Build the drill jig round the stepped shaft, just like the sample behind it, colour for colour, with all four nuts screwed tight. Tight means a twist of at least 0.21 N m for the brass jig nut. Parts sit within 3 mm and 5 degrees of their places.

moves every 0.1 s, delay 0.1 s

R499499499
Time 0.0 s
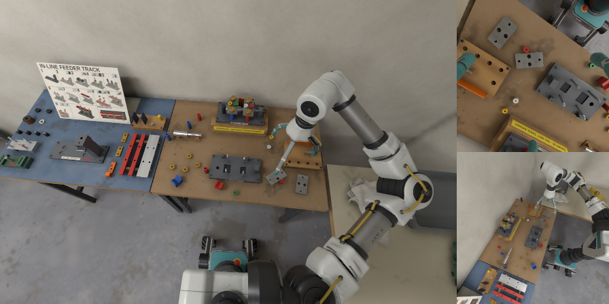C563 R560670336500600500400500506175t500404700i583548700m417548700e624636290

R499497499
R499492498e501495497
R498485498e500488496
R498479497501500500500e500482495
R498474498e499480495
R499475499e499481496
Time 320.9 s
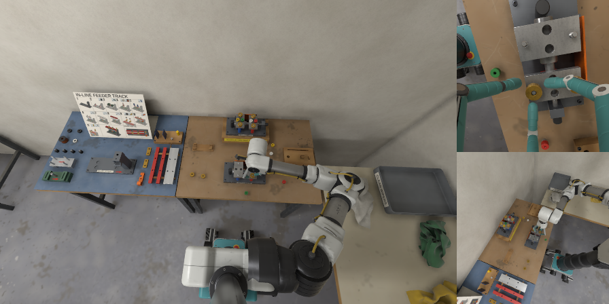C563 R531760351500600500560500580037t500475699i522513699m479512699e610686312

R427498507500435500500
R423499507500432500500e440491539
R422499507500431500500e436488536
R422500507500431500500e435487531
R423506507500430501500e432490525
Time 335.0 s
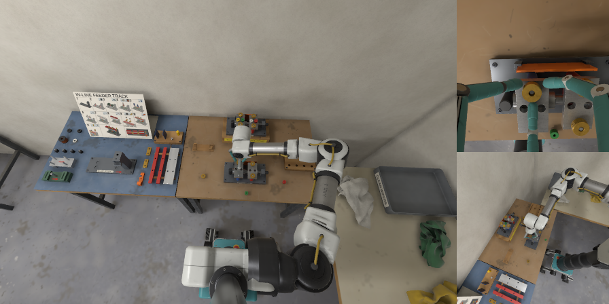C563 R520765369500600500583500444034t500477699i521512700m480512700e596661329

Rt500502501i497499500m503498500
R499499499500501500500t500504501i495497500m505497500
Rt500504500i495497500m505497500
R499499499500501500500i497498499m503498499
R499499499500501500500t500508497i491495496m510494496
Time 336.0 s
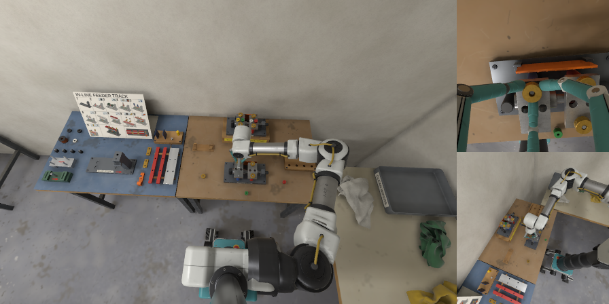C563 R520765369500600500575500434022t500482699i515508699m485510699e596662328

R499498499501555500500m514490494e503505498
R499498499501565500500
R499498499500570500500
R499498499500572500500
R500498499500572500500t500512497i484492495m515489494e501509498
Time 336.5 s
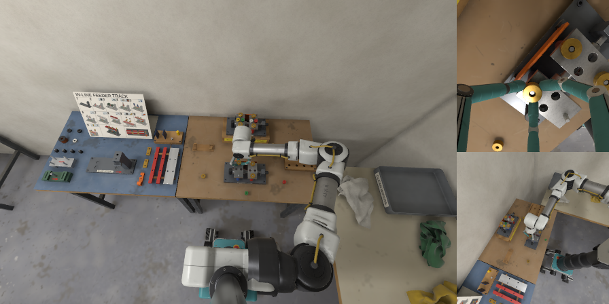C563 R519765369499600500492500400022t500482699i515508699m485510699e597666327

R499498499500573499500t500511497i486492495m514489494
R500498500500573500500t500513496i484491494m517488493
R500498500500573500500t500511496i485491494m516488493
R500498500500572500500i485492494m515488494e503511496
R500498499500572500500t500512496i482490493m517486492
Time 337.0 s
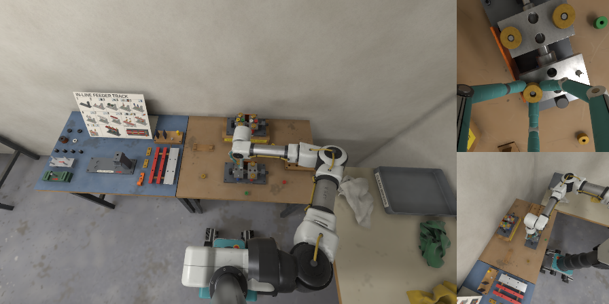C563 R520765369500600500408500460022t500483698i515509699m485510699e598671326

R500498499500573499500t500514495i480489491m520485491
R500498499500573500500t500515495i478488491m521484490e501511497
R500498499500573500500
R500497499500572500500
R500498499500572500500
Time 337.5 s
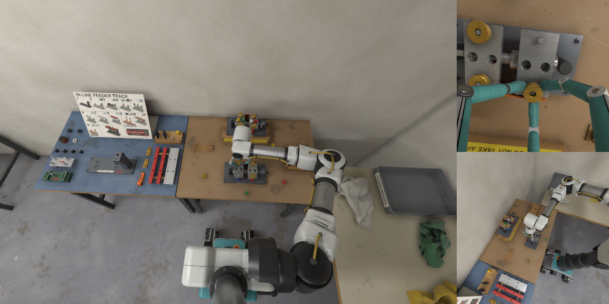C563 R520765369499600500421500562022t500483698i515509699m485510699e599676324

R500497499500573499500e500512496
R500498499500573499500
R500497499500573499500
R500498499500573500500e500514495
R500497499500573500500
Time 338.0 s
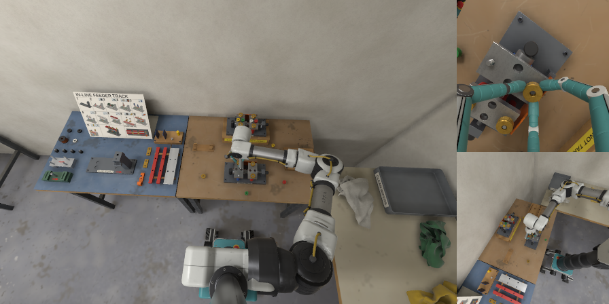C563 R520766369500600500518500598022t500482698i515508699m486509699e598682322

R500497499500572500500
R500497498500572500500e499514495
R500497498500572500500i477490491m519485491
R500497498500569500500
R499497498500549499500
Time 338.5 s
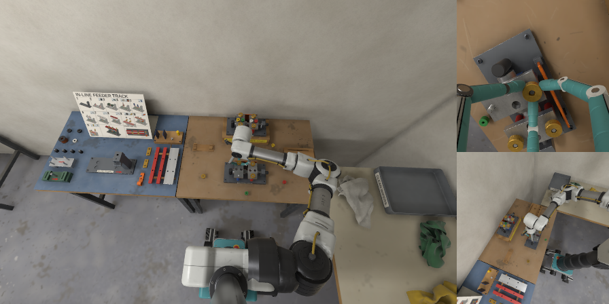C563 R520765369499600500595501532022t500482699i514508699m485508699e598689320

hold
hold
hold
R499497498500500500500
Rt500512497i484492494m515490494
R499497498500497500500t500504499i494497498m505497498
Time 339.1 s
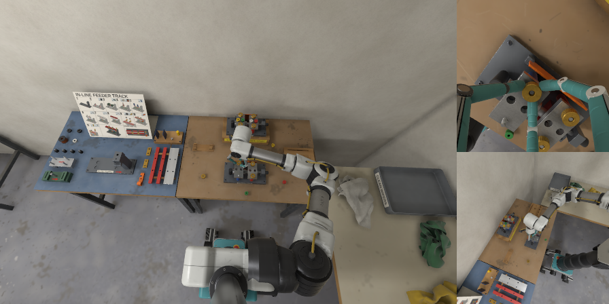C563 R520765369500600500600500510022t500481699i514508699m485508699e597691319

R499497498500492500500t500499500i501500500m499500500
R499498498500477500500t500499500i501501500m499501500e502491503
R499498498500462500500t500499500i501501500m499501500
R499499499500445500500t500498500i501501500m498501500
R499499499500435500500t500498500i502501500
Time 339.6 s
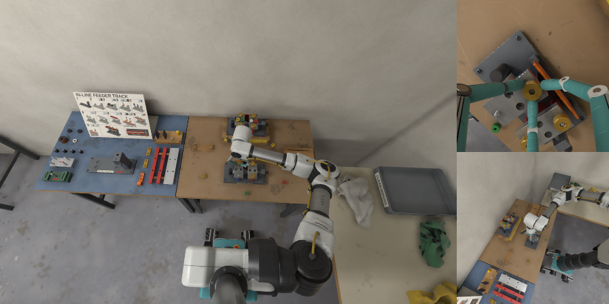C563 R520765369500600500588500547028t500479699i517510699m483509699e597688321

R499499499500430500500m498501500e504483505
R498499499500428500500t500501500
R499499499500427500500t500500499i502501500m498502500
R499499499500427500500t500499500
R499498499500427500500e501484505
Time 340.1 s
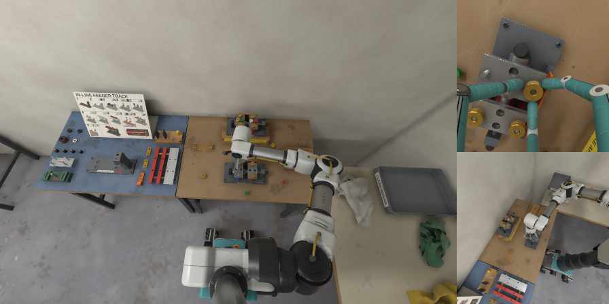C563 R520765369500600500501500600033t500477699i520511699m480511699e598681323

R499499499500427500500
R499498500500427500500
R499499499500427500500e499486505
R499498500500427500500i501500500m499500500
R499499499500427500500
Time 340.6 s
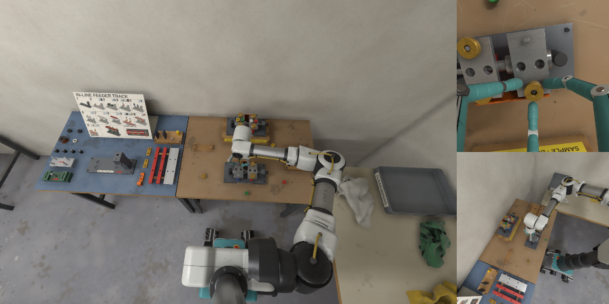C563 R520765369500600500412500548034t500476699i520511699m480512699e598675325

R499499499500427500500e499487504
R499499499500427500500
R499499499500427499500
R499499499500427500500
R499499499500427500500e499488503
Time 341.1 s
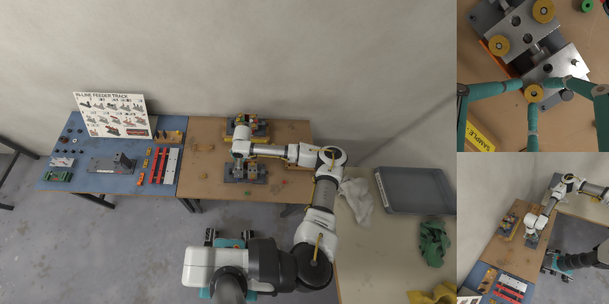C563 R520765369500600500417500444035t500476699i521511700m479512699e597670326

R500499499500427500500
R499498500501427500500
R499499499500427500500e499489502
R499499499500427500500
R499499499500427500500
